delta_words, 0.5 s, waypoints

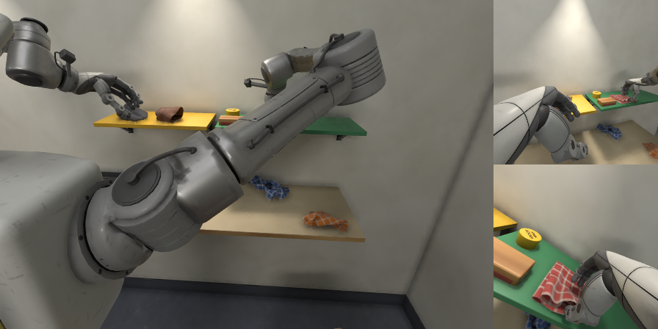R 96 235 938, 4 98 21, 17 -21 96, 45, tips 14 20 134, 25 81 135, 6 82 135, -11 82 132. L -331 161 735, 65 74 14, -6 24 -97, 50, tips 13 -18 134, 25 -83 136, 6 -84 135, -11 -84 132. Base. Camera 622, 1 42 91, 100 -2 0

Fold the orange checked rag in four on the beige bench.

R right 2 up 43 near 58 tipaway 2t500500500i500500500m500500500r500499500 L right 0t500500501r500500500 B500500500
